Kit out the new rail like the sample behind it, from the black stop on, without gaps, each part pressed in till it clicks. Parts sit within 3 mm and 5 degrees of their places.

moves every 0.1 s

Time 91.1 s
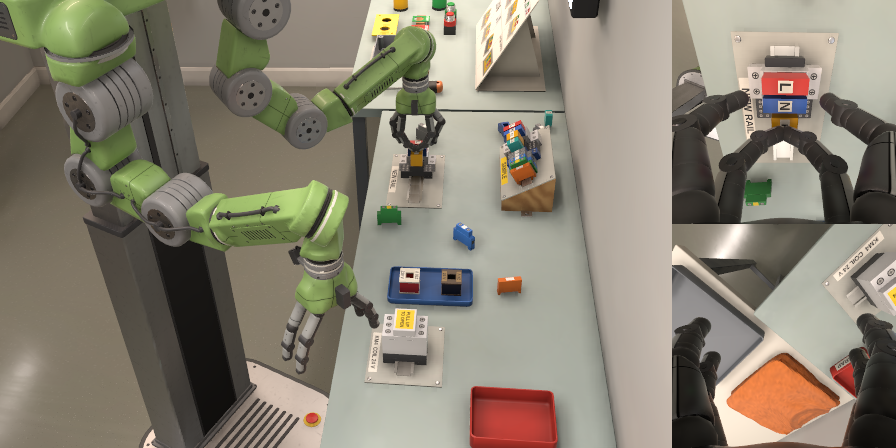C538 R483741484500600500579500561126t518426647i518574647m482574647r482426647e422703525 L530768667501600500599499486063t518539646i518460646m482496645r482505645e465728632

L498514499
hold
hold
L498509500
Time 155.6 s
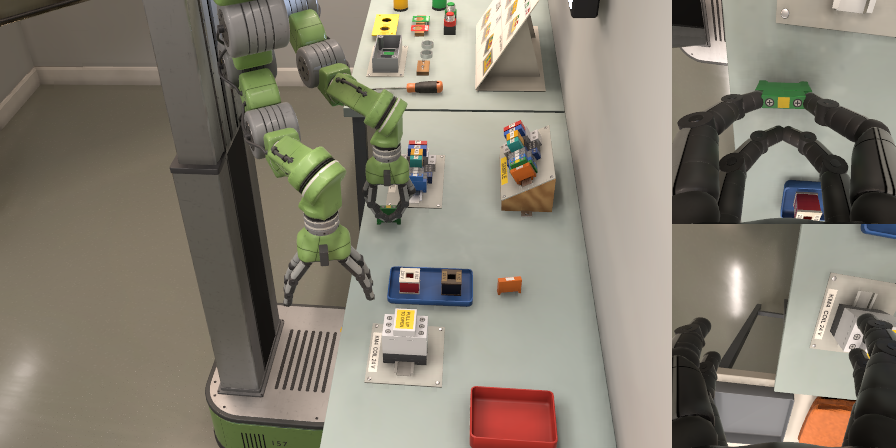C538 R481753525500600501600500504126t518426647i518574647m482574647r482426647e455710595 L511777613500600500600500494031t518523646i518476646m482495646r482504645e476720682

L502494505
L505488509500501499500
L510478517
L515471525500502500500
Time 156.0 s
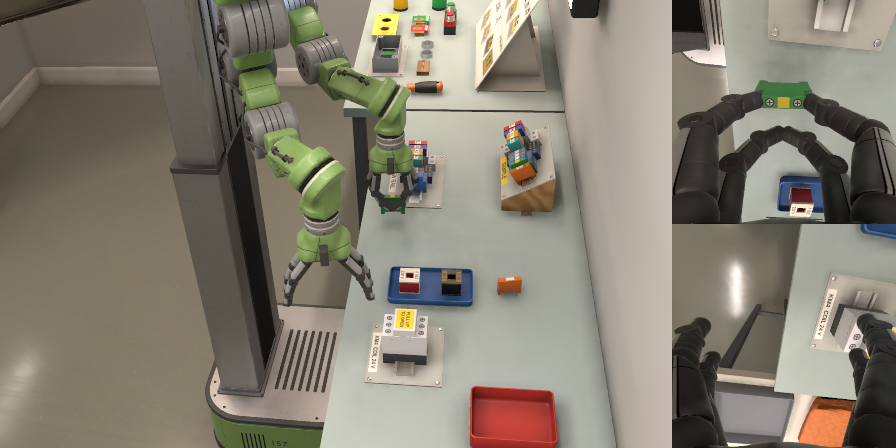C538 R481753525500600501600500504126t518426647i518574647m482574647r482426647e455710595 L514771618501600500600499493031t518523646i518476646m482495646r482504645e476718684

L520474532500503500500
L523483536500504500500
L522497535500503499500
L518506530500503499500
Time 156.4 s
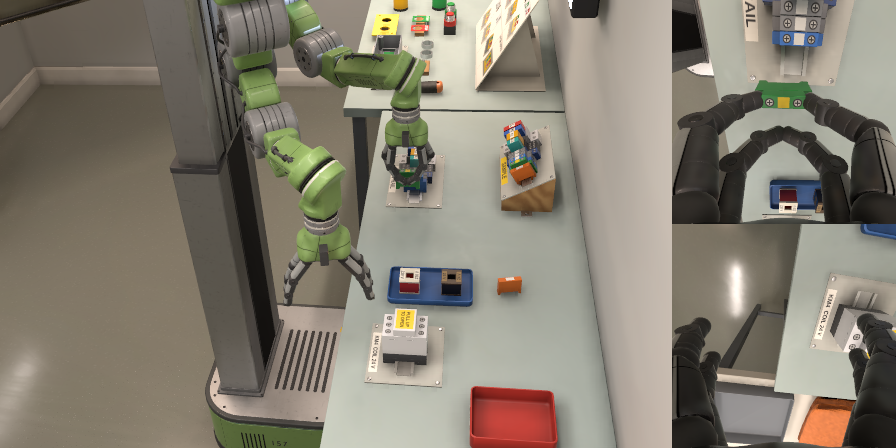C538 R481753525500600501600500504126t518426647i518574647m482574647r482426647e455710595 L524766632501600499599499489031t518523646i518476646m482495646r482504645e475717690

L512509521
L507507512
L503504505
L501501502
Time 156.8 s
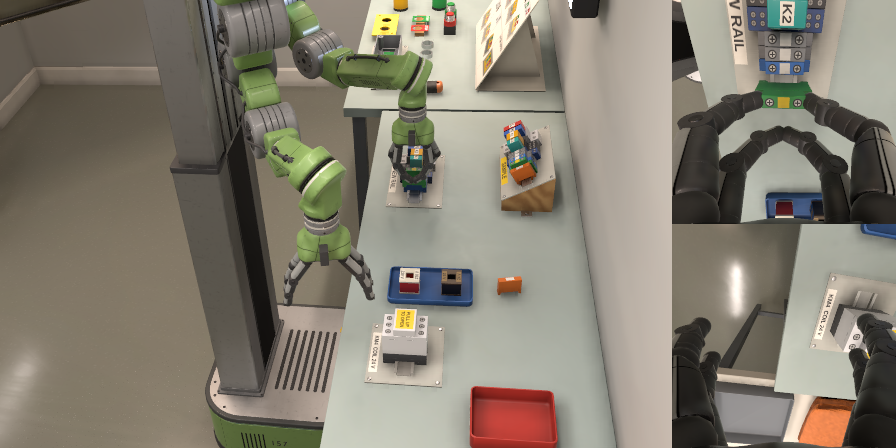C538 R481753525500600500600500504126t518426647i518574647m482574647r482426647e455710595 L527768636501600499599499487031t518523646i518476646m482495646r482504645e475719693

hold
L499500502
hold
hold
L500503503501501500500
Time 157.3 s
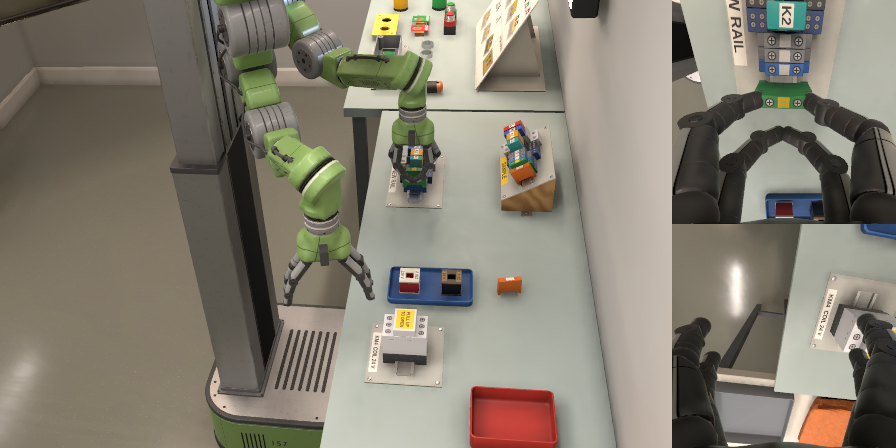C538 R481753525500600500600500504126t518426647i518574647m482574647r482426647e455710595 L527769636501600499599499487031t518523646i518476646m482495646r482504645e475719693

L500506504
L500509506
L500510506
L500509505
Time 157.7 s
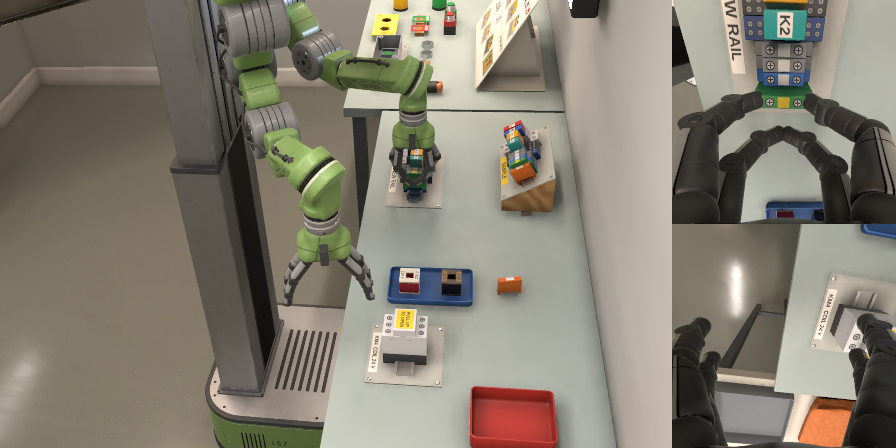C538 R481753525500600500600500504126t518426647i518574647m482574647r482426647e455710595 L527772638501600500599499486031t518523646i518476646m482495646r482504645e474720694

L500508504
L499509502
L498510502
L498510503
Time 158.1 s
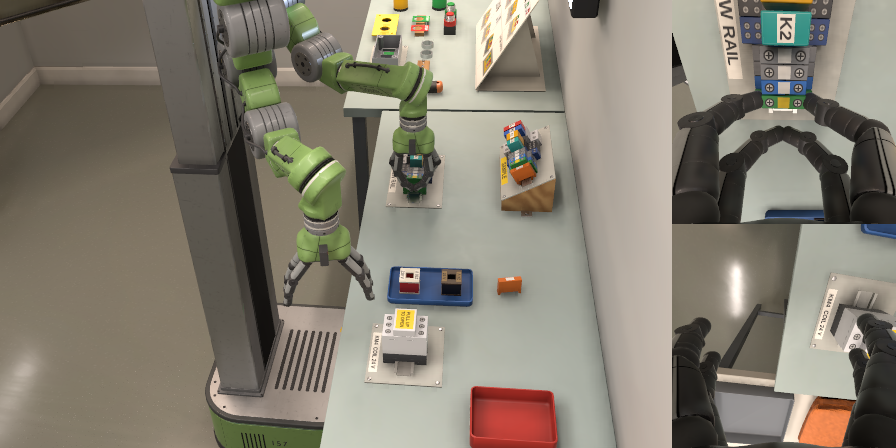C538 R481753525500600501600500504126t518426647i518574647m482574647r482426647e455710595 L527776638501600500599499487031t518523646i518476646m482495646r482504645e474722694

L498510503
L498514504
L498517504
L498517504
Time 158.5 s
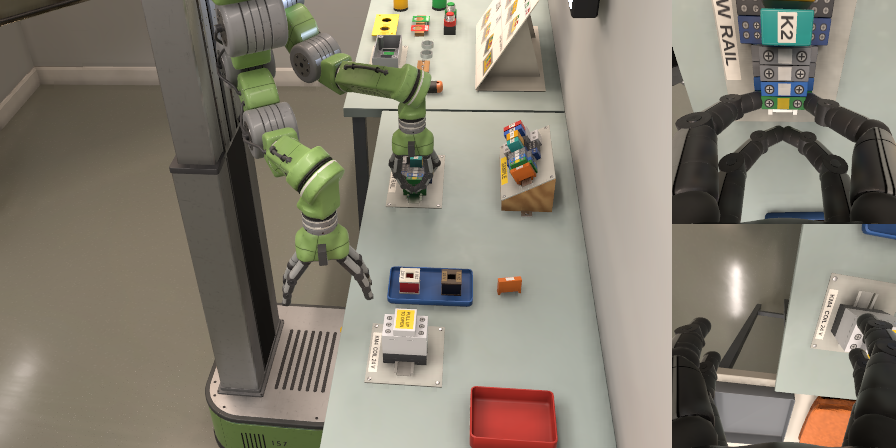C538 R480753525500600500600500504126t518426647i518574647m482574647r482426647e455710595 L527777638502600500599498486031t518522645i518475645m482495646r482504645e474722694

hold
L498511504
L498507504
L499502503
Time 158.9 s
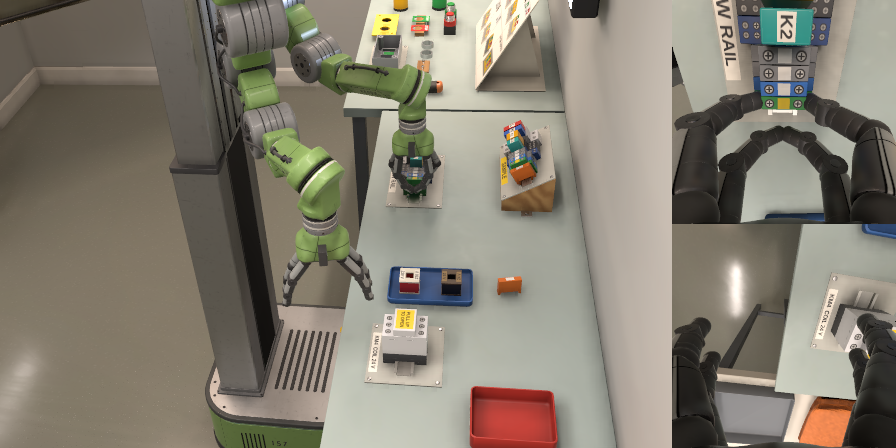C538 R480753525500600500600500504126t518426647i518574647m482574647r482426647e455710595 L527777638502600501599498486031t518523645i518476644m482495646r482504645e474722694

L500498502
hold
L499498502
hold
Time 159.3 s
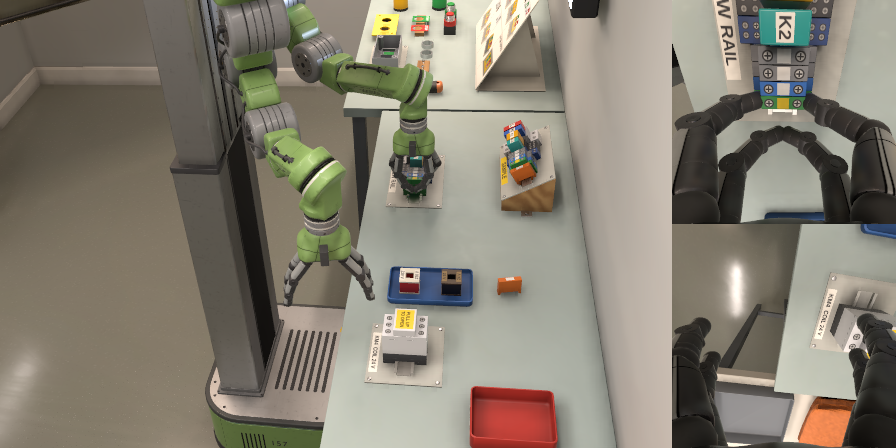C538 R481753525500600501600500504126t518426647i518574647m482574647r482426647e455710595 L527776638501600500599499487031t518522645i518475645m482495646r482504645e474722694

hold
Lt500490496i500524491
Lt500523500i500486501
Lt500524500i500485501
Lt500526500i500483502
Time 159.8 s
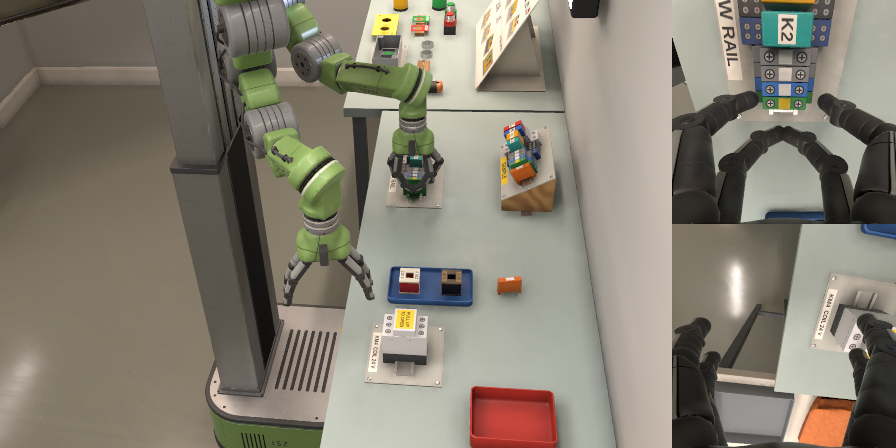C538 R480753525500600500600500504126t518426647i518574647m482574647r482426647e455710595 L527776639501600500599499487060t518542646i518466646m482495646r482504645e474722694

Lt500513499i500484500
Lt500500501i500491500
Lt501494501i500497500
Li500501500
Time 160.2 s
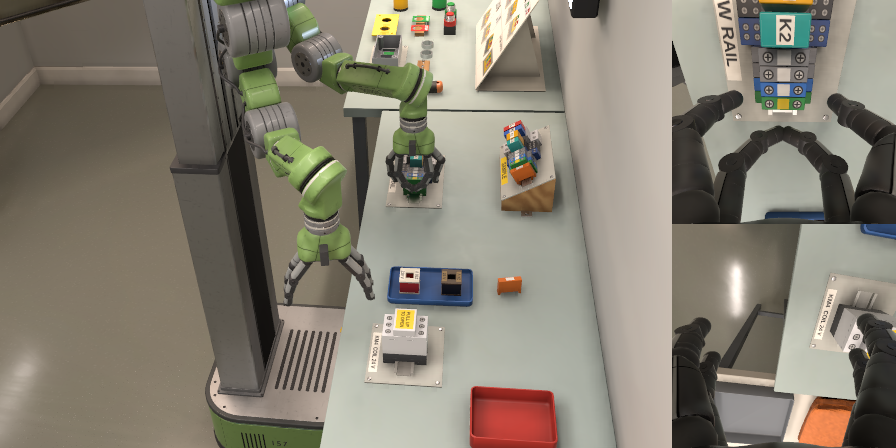C538 R481753525500600500600500504126t518426647i518574647m482574647r482426647e455710595 L527776639501600500599499486074t518545646i518455646m482495646r482504645e474722694

hold
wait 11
Rt500504500i500496500m500496500r500504500
Rt500509502i500489503m500482505r500518505
Rt500510502i500489503m500476506r500524506
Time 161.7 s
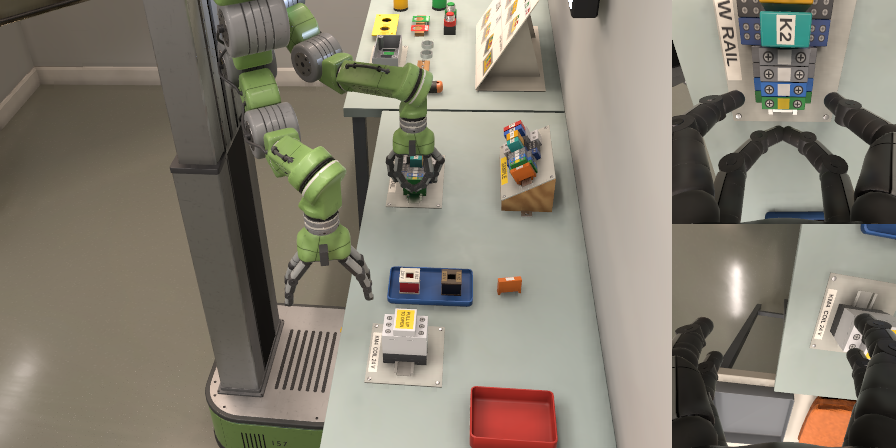C538 R481753525500600500600500504124t518430647i518570647m482569648r482431648e455710595 L527776639501600500599499486071t519543646i518457646m482495646r482504645e474722694

Rt500511502i500488502m500476505r500524505
Rt500509501i500491501m500476503r500524503
Rt500509500i500493500m500476500r500524500
Rt500509500i500493500m500476499r500524499
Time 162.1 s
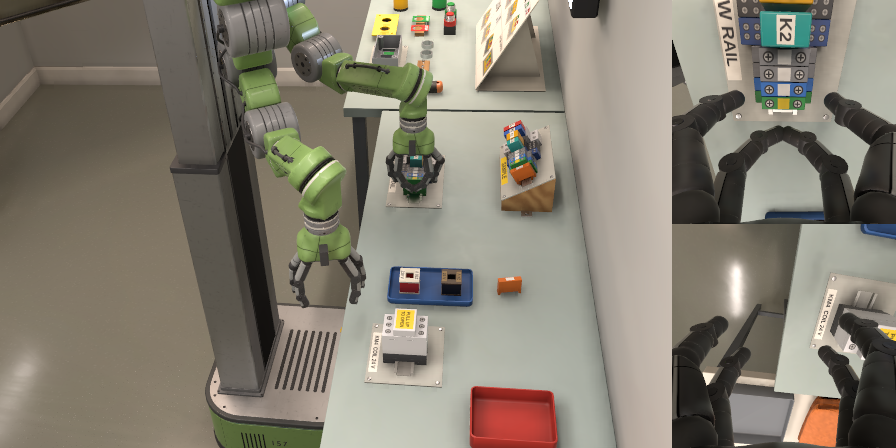C538 R481753525500600500600500504099t518443649i518558650m482540653r482460653e455710595 L527776639501600500599499486071t519543646i518457646m482495646r482504645e474722694

Rt500509499i500493499m500476497r500524497
Rt500512498i500493499m500477495r500523495
Ri500493499m500483495r500517495
Ri500493498
